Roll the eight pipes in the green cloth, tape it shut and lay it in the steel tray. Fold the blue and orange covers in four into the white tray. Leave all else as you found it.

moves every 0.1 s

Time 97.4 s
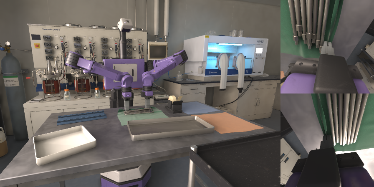C512 R475584501500600500528500404002e398498487 L511584511499600500471500596002e577492549

R500487498499500501500 L501487498500501499500
R500487498 L501486498
R501487496 L502487497
R501489495 L502488496
R501489494 L502489495
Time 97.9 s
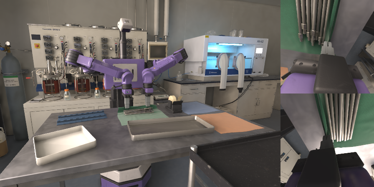C512 R476578500500600500528500404002e398495488 L512578510500600500472500596002e577489550

R501490494 L502490494
R501490493 L502491494
R502491492e498500500 L503491492
R502492491 L503492491
R502493490 L503492490
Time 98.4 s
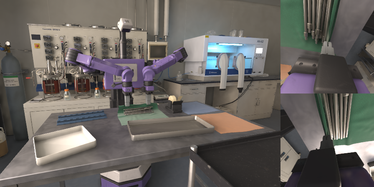C512 R476574497500600500528500404002e397494488 L513574507500600500472500596002e576487551

R503493489 L503493489e500501499
R503493489 L504493489
R503493488 L504494489
R503494489 L504494489
R502495490500501500500 L503494491
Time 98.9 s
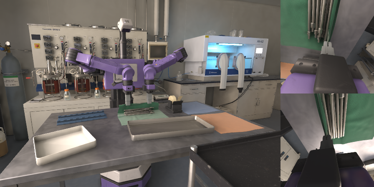C512 R478571492500600500528500404002e397493488 L514571502500600500472500596002e576487551

R502496493 L502495493
R501497496 L502497496
L501499498
hold
hold
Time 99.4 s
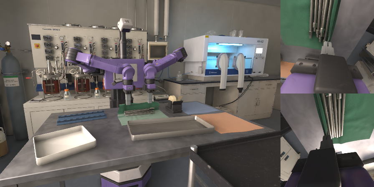C512 R478570490500600500528500404002e398493488 L515570500500600500472500596002e576487550

hold
R500500498502500501500 L501500499502500500500
R501500496505500502500 L501500496504500501500
R502501492509499503500 L502501493508500502500
R503501490511499503500 L503501490511500503500
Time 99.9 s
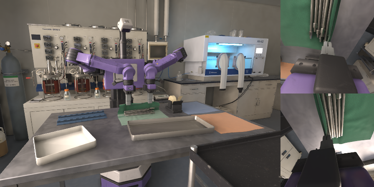C512 R479570489498600505528505404002e399494488 L515570499499600504472496596002e575487549

R503501488513500504500 L504502489514500504500
R503501488514500504500 L504501489514500504500
R503502488514500504500e514514496 L503502490514500504500
R503503489514500504500 L503502490513500504500
R503503489513500504500 L503503489514500504500
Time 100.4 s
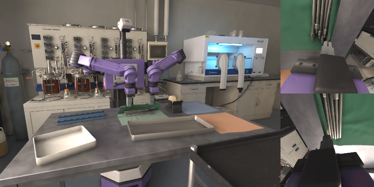C512 R480571484493597525527526407002e404499486 L516571495493597525473474593002e570491542

R502503489513500504500 L503504489513500504500
R502505490513500504500 L504505489514500504500e486516482
R503505490513500504500 L504505490513500504500
R503506490513500504500 L503506490513500504500
R503505490513499504500 L503506490513500503500
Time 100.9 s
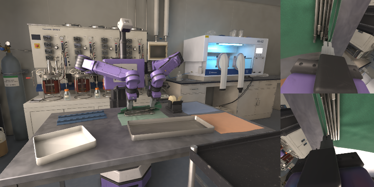C512 R481573479488589544525545414002e413504486 L517573490487589543475455586002e564497535

R502505491511500504500 L503505492511500503500
R502504493508500503500 L502503493508500502500
R501502496505500502500 L501502497505500501500
L501501499
hold
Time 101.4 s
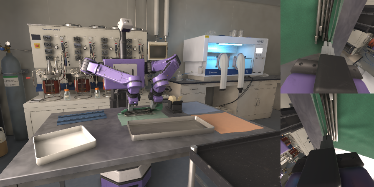C512 R482574477484583554523556421002e420508487 L518574487485583554477444579002e559501530

hold
L500500500
hold
R500500500499500500500 L500500500499500500500
R500501498497500499500 L501500499497500499500
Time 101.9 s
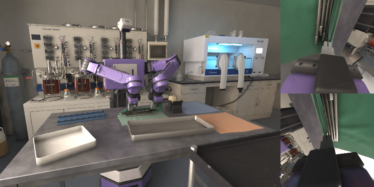C512 R482574477484583554523556421002e420508487 L518574487485583554477444579002e559501530

R501501496494500498500 L501500497494500498500
R501501494490500497500 L502501494490500497500
R502501493487500496500e486494498 L502501492488500497500
R502500493486500496500 L503501492486500496500
R502500493485500496510 L503500493485500496505e513493510
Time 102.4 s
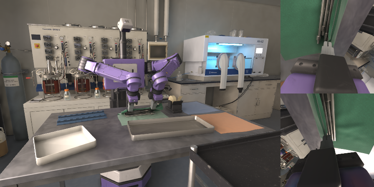C512 R483575474488590542525543414002e416506486 L519575485488590542475456586002e562498533

R501500494486500496504 L502500494485500496500
R501500495487500496509 L502500495487500496514
R502499495489500496500 L501499495489500496500
R502499494490500497522 L501499494490500497513
R502499493491500497500 L502499493491500497500
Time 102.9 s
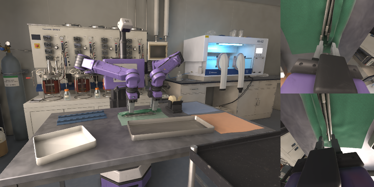C512 R483575472492596525527527408028e411502486 L520575483493596525473473593028e566495537

R502499493491500497507 L502499493491500498507
R502499495493500498500 L502499495493500498500
R501499496495500499500 L501499497495500498500
R500499498497500499500 L501499498497500499500
R500500499
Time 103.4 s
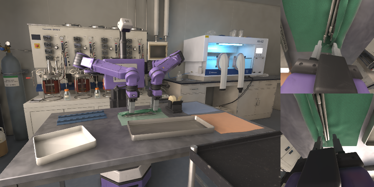C512 R484574470495599515528515405036e409500486 L520574480496599514472485595036e567494538

hold
hold
R499499503501500501496 L498499503501500500496
R498499506501500501488 L496499506501500500488
R496498511502500501500e495500500 L492498510502500500500
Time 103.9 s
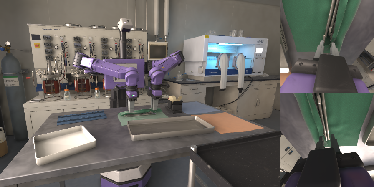C512 R484574470495599515528515405024e408500486 L520574481496599515472485595024e567493539

R494498515502500501493e492500500 L490497513502500500493
R493498517 L487497515502500500500
R494499518502500500494 L486498516502500500493
R494501517502500500500 L486500516502500501500
R494503517502500500496 L486502515502500501497e501501500
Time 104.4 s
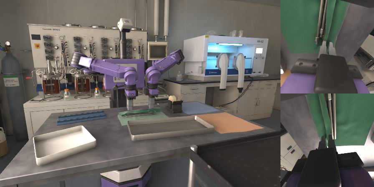C512 R482574476495598517528518405011e405499486 L515573486496598517472483594010e567491539

R493504517 L486503514
R493503516501500501495 L486503513501500500495
R494503513501500501500 L488502511501500500500
R496502510 L491501509
R498502506 L495501506
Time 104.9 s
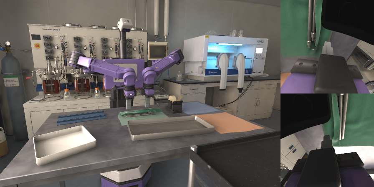C512 R479575483494598519527520406000e403498487 L509574492495598519472481594000e566491539

hold
R500500501
hold
hold
R500502500 L500501499
R500504500 L500503499500500501500
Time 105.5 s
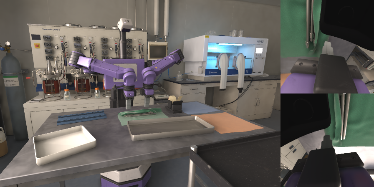C512 R479576484494598519528520406000e402498487 L509575493495598519472480594000e566491539

R500506499 L500506497
R501507498501500499500 L501507496
R501506496e501509498 L502506494
R501504494 L502504492
R502503493 L502502490
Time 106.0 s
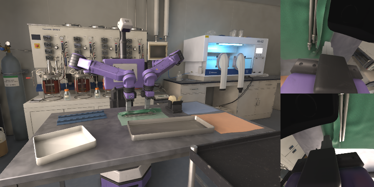C512 R479578482495598520528520406000e403501486 L509577491494598519473480594000e566493538

R502502492 L503501490
R503502493 L503501489
R502502492 L503501490
R502501492 L503501490
R502501492 L503501490
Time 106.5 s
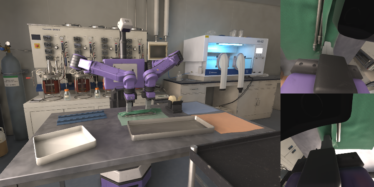C512 R480579479495598520528520406000e404502486 L510578486494598519472480594000e564494536

R503501491 L503502490
R503501491 L503502490
R503501491 L503501490
R503501491 L503501490e498506497
R503500490 L503500491
